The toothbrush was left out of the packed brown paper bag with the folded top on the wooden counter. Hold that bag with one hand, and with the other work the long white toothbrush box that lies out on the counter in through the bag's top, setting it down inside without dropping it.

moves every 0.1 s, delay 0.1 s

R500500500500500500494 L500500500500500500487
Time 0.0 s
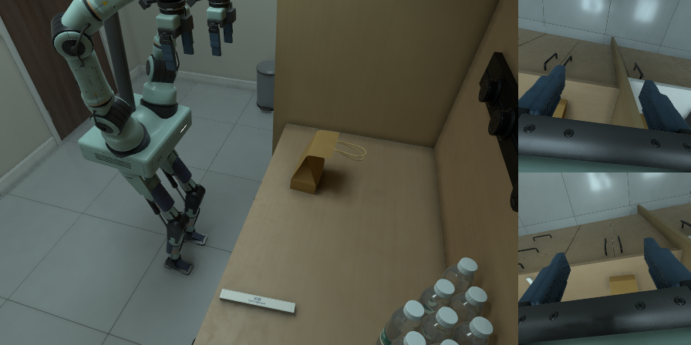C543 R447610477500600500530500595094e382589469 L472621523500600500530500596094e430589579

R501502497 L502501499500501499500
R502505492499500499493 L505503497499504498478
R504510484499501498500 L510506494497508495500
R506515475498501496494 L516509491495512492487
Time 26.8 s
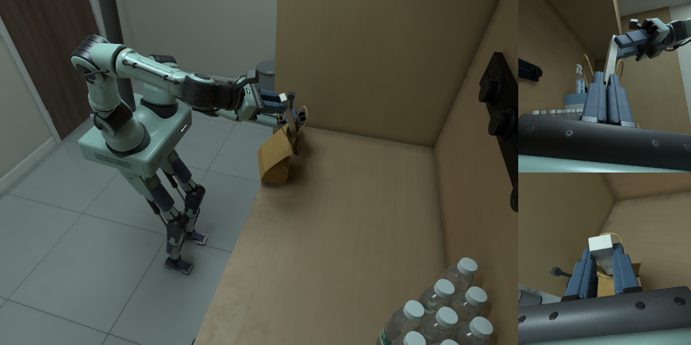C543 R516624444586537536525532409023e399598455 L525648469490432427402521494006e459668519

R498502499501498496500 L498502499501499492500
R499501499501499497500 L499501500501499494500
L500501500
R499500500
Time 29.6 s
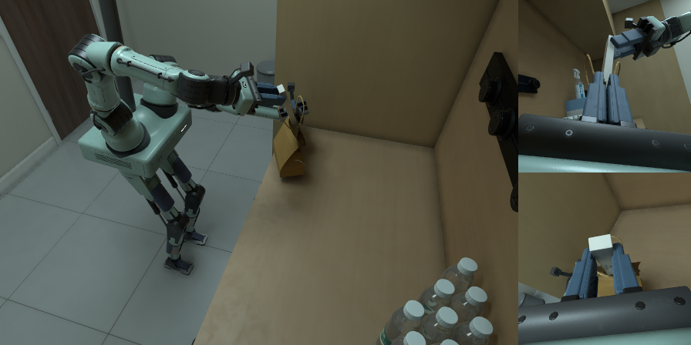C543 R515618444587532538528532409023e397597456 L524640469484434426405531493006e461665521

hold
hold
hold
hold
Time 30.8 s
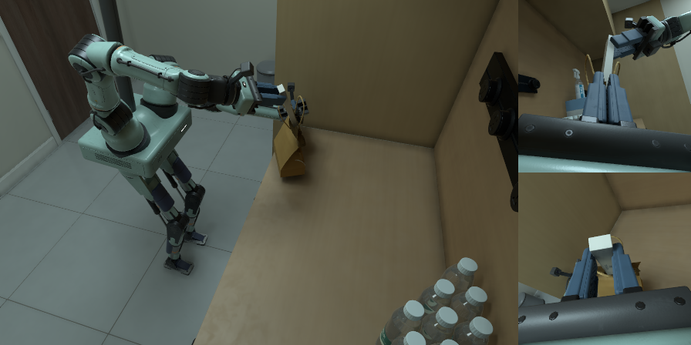C543 R515617444587532538528532409023e398597456 L524640469484434426405531493006e461665521

R496480489
R496477483501500499500
R497478479
R499481472
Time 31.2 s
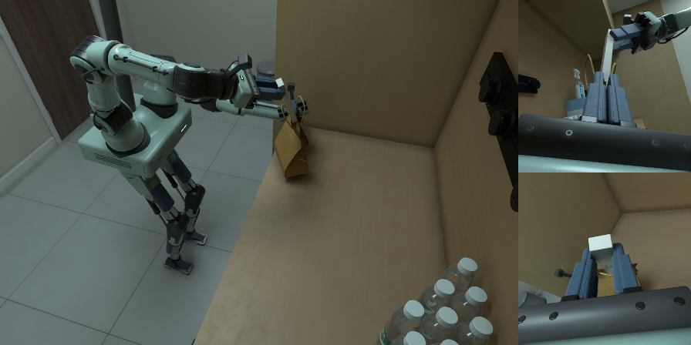C543 R514611440587531539529532410023e399598455 L524640469484434426405531493006e461665521

R501483468500500499500 L500500500499500501500
R501487464 L502499500498499503500
R500490463 L503499500497498506500
R498492463 L505500500496497510500
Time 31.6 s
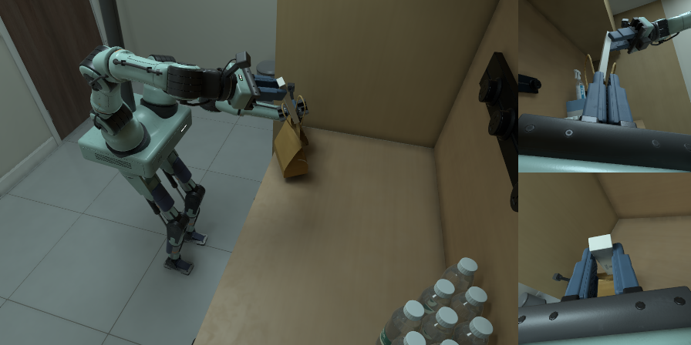C543 R514605429587531539529532410023e404602451 L525640469486433427405529492006e460665520

R497494465 L505500500495497514500
R497496472 L506501499495496515500
R497498480 L506501500494496516500
R498498489 L507502500494496516500
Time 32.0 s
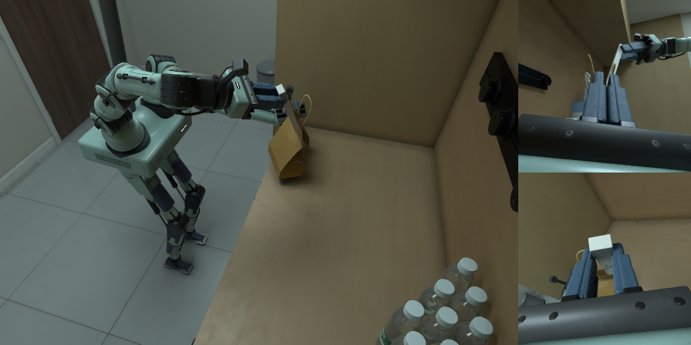C543 R513603417587531539529532410023e413612445 L527640469500428430402513487006e455663516

L507502501493497516500
L507502501493497516500
L507503501493497516500
L507504501493497516500e484492490
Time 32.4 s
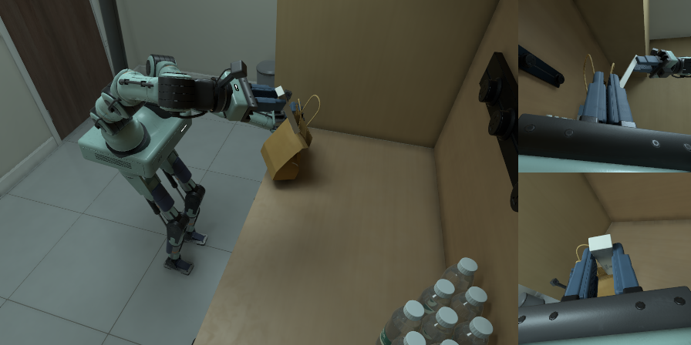C543 R512603415587531539529532410023e416616443 L529641469517424437402493482006e450659512

L507505500493498516500
L506505500493498516500
L506506501493498516500
L506506501493498515500
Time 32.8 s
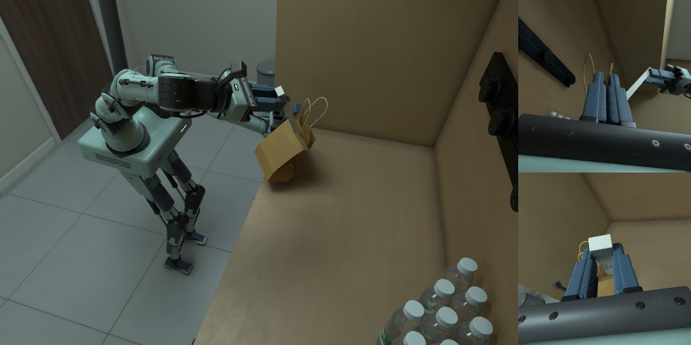C543 R512603415587531539529532410023e416616443 L531643469533424444406472481006e445656509

L506507501493498514500
L505505500495499511500
L503503500496499508500
L501501500498500505500
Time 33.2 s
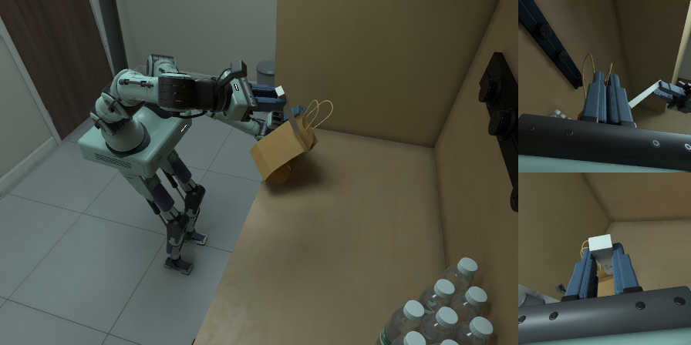C543 R512603415587530539529532410023e416616443 L533645469546427450412457482006e441653507

hold
hold
hold
hold
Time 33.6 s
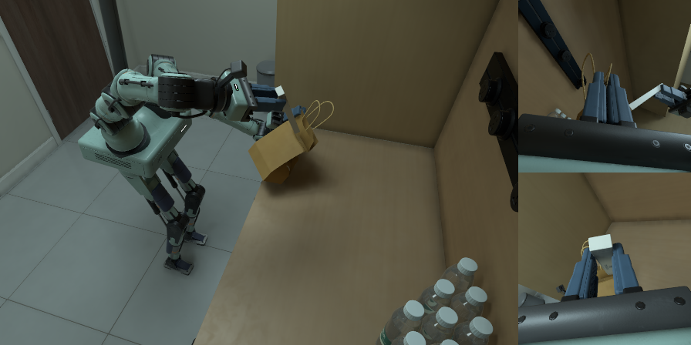C543 R512603415587530539529532410023e416616443 L533645469548428451413454483006e440651507

hold
R498500500 L500500499501500498500
R495499500499501500500 L499499498502500496500
R490498500 L497497497503500492500
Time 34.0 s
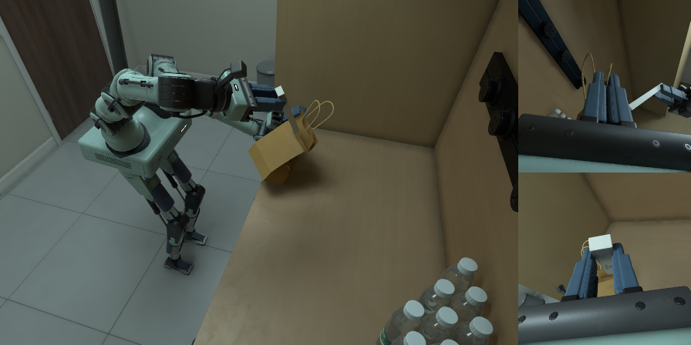C543 R512603415587530539529532410023e416616443 L533645469547427450413455483006e440651507

R485497501498502500500 L495496497504500489500
R482497501 L494495496505500486500
R481497501498502500500 L494495495506500485500
R481497501498502500500 L494495494507500484500
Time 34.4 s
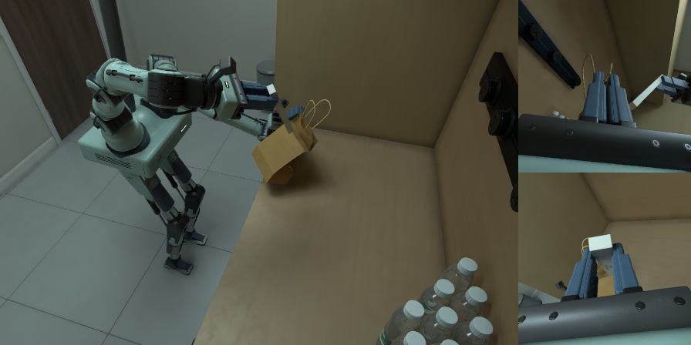C543 R507602416588531537527530409023e408609445 L532644468537424447407468481006e442655508

R481497501 L494496493507501485500
R480496501498502500500 L494496493507501485500
R481497501 L494497492506501485500
R481497500498502499500 L494498492506500484500
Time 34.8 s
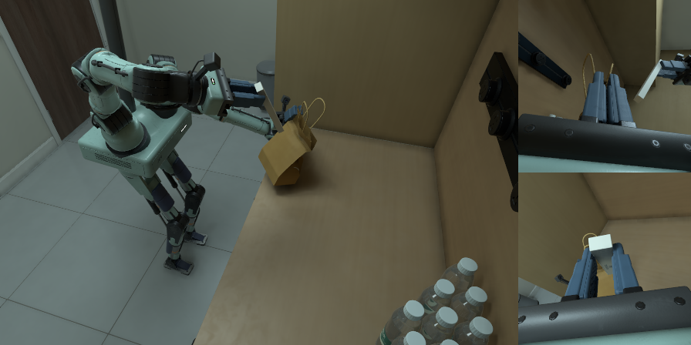C543 R501601416589531534526528408023e400603448 L530642466525423441403485480006e447659510

R483498501498501500500 L494498492506501485500
R486497500498501500500 L494499493507501485500
R490498500 L494500493507501486500
R494499500 L494502493506501487500
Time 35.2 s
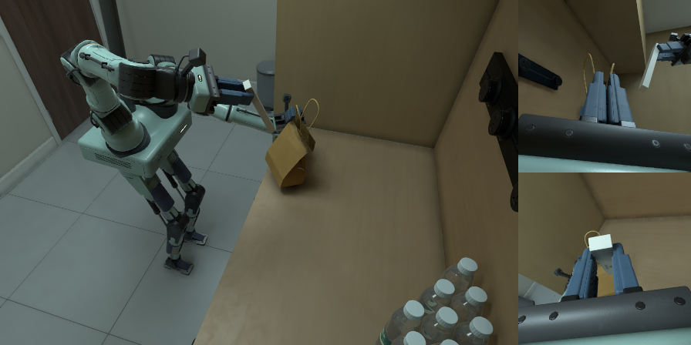C543 R495600416589532531524526406023e394599451 L527642463508425434402507480006e451663513

L495504494505501489500
L496505496504501492500
L498506498503500495500
L499506498
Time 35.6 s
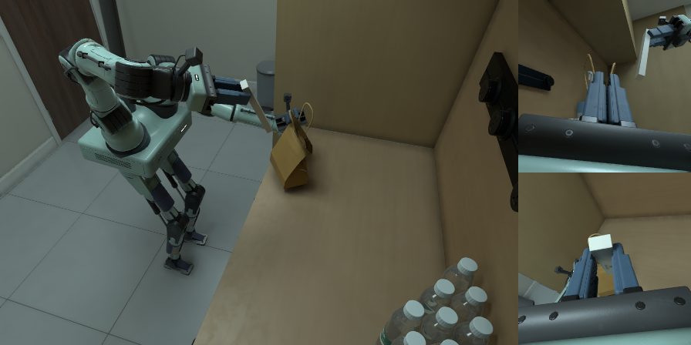C543 R494600416589532531524526406023e393598452 L526643461499428430404519482006e455666516

L500507499500500499500
R500500500500500499500 L500506499
L500504500
hold
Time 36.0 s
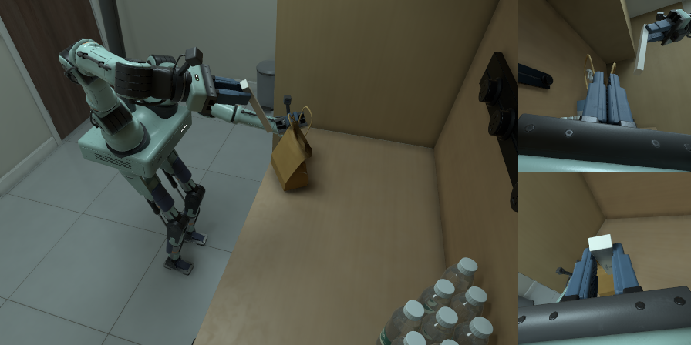C543 R494600416589532531524526406023e393598452 L526645460497429429404522482006e456668517

hold
L500500500
hold
hold
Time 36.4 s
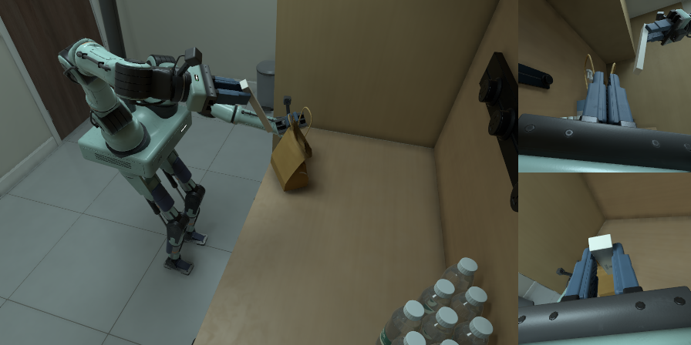C543 R494600416590532531524525406023e393598452 L526645460497429430404522482006e456668517

hold
L500500501500500500519
L499500502500500500535
L499500503
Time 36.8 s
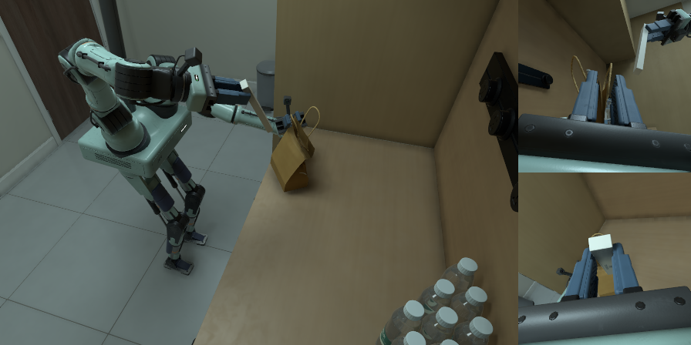C543 R494600416590532531524525406023e393598452 L526645460497429430404522482020e456668517

L498499504501499500500
L498498506504496501500
L497497508507493502504
L497496510510490503500
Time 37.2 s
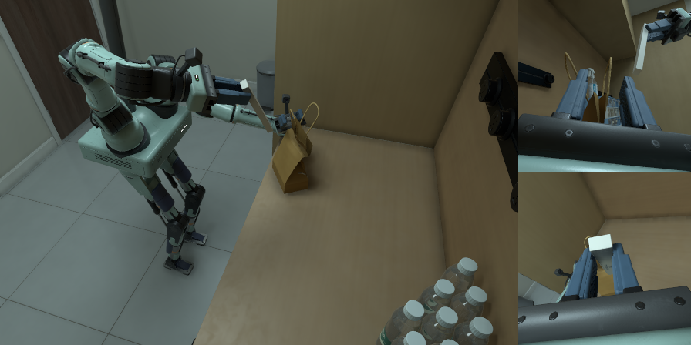C543 R494600416590532531524525406023e393598452 L525645462499431428404521480045e455667515

L496494511512488504500
L496493511514486504500
L496493510515487505500
L497492508517488506500
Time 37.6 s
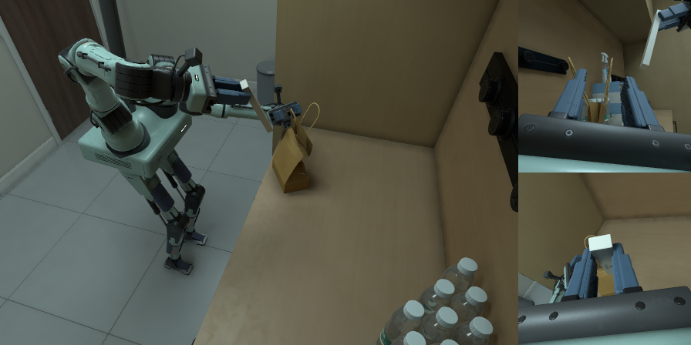C543 R494600416590532531524525406023e393598452 L524643466514443419407521469045e445660508

L499492505518491507500
L500491502518492507500
L500492501518493508500
L500492500518493508500
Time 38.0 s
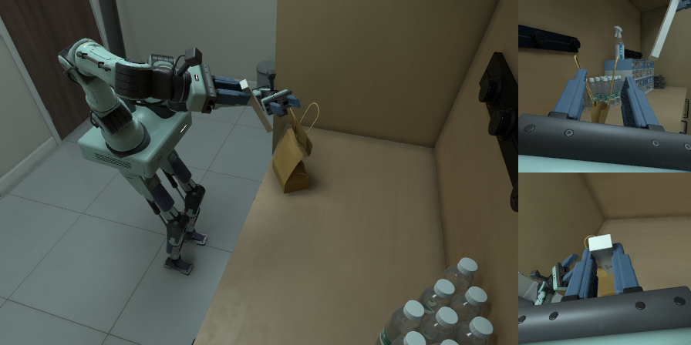C543 R494600416590532531524525406023e393598452 L523641468526460412409521464045e436654504

L499492501519493508500
L500492501519493508500e485489497
L500492502519493508497
L500493502519494508500
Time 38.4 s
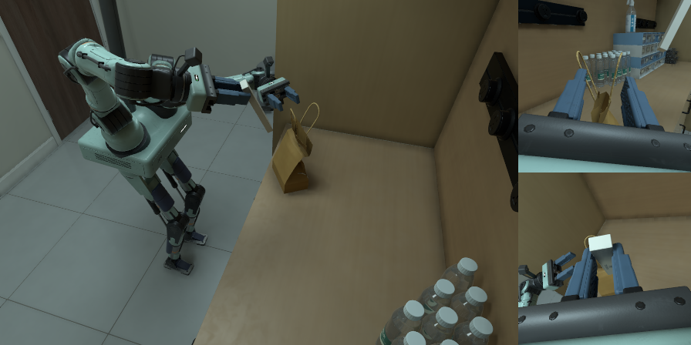C543 R494600416590532531524525406023e393598452 L523638468537487408410521461045e429649503

L499493501519496508500
L499493501520497508500
L500494501520498508500
L500494502520498508500
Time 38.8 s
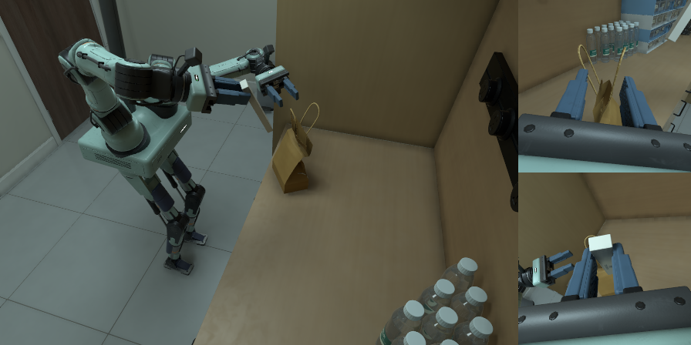C543 R494600416590532531524525406023e393598452 L523636468542509410411521461042e427644503

L500495502520499509494
L499495502520499509500
L499497502520499508496
L500499501520498507500
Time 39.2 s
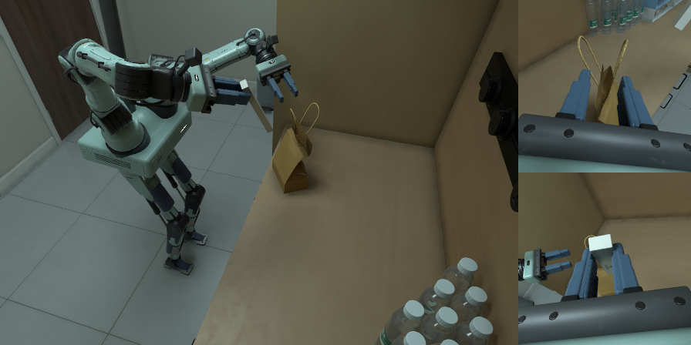C543 R494600416590532531524525406023e393598452 L523633469541537417409521465031e429639506

L500501501520498507500e510482512
L500501500519499507500e509478514
L500501500518499507500e509477516
L500500501515499505500
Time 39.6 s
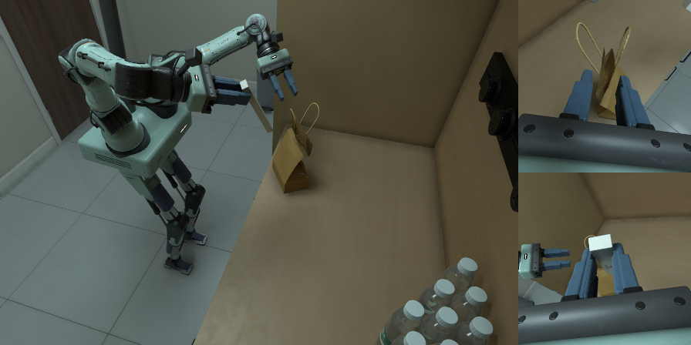C543 R494600416590532531524525406023e393598452 L523634469538559429408521468032e433633510

L500501501511499504500
hold
hold
hold
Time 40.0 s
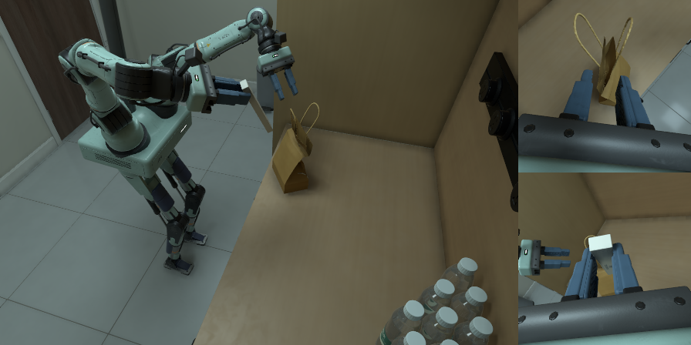C543 R494600416590532531524525406023e393598452 L523634470536569437407521470032e436629513

hold
R504500501500501500500 L503503498498499500500
R507500502 L507506496495499502503
R513500505499502501500 L514513493491497504500
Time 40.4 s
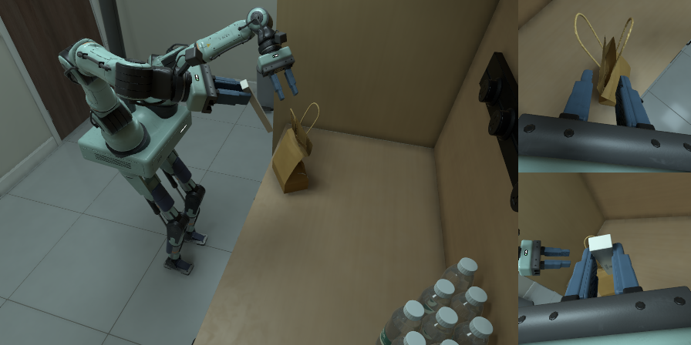C543 R494600416590532531523525406023e393598452 L523634469536569437407521469032e436629513

R518500506498502501500 L520517491488496505500
R523500508497503501500 L521521487486496505500
R524500508498504500500 L520521484487497504500
R524500509498504500500 L516521482489498503500
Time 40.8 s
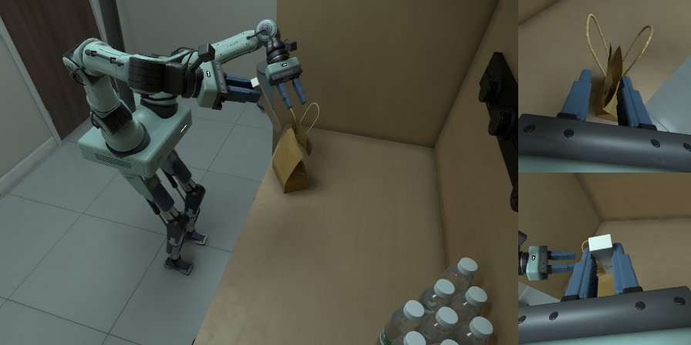C543 R501600418590533528521523405023e395599452 L529640466535561429408510463035e439632514

R524500509498504500500 L513519480492499502500
R522500510498503501500 L510518480495500501500
R521500511498503501500 L508515481497500501500
R518500512498503501500 L506513482498500500500
